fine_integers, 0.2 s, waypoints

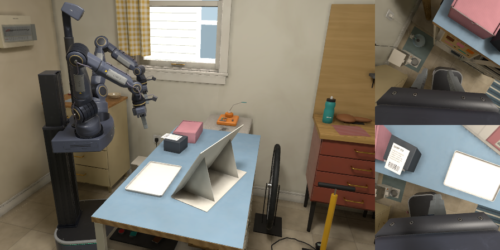R 390 -273 212, 21 0 -98, -1 -100 -1, 0. L 392 255 208, 21 -4 -98, 4 -100 5, 50. Base. Camera 432 -1807 776, 11 93 -34, 99 -12 1
38985,-27301,21179,-31196,91,-3315,0,39213,25480,20794,30792,755,3266,5013,0,0,0

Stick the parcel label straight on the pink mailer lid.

39067,-27288,21145,-31202,87,-3312,0,40844,19519,18984,28574,3691,3161,5013,0,-3,2
